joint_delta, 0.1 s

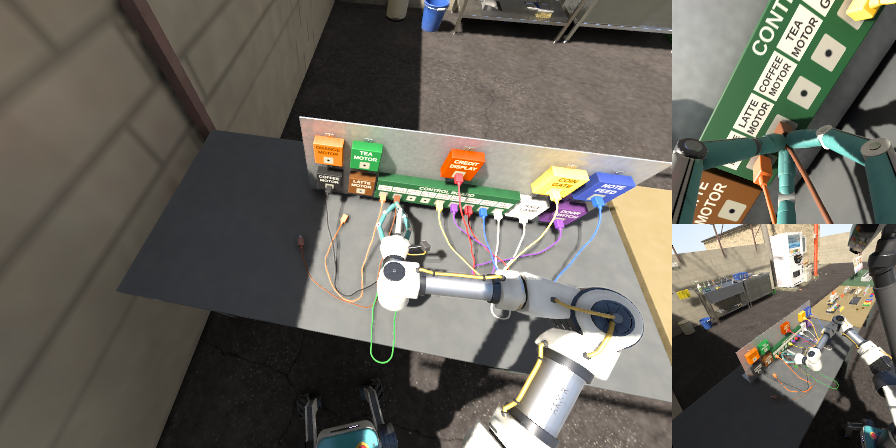R joints 141 52 -114 127 -158 89 101, 784 -275 79, 92 -34 -18, -17 6 -98, 2, tips 0 -4 198, 8 4 198, -6 6 199. Torso joints 75. Base. Camera 411 -14 738, 46 -8 -89, -18 -98 0

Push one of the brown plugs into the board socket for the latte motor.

R496501497478494481497503t500511496i485491494m516488494 B500500500
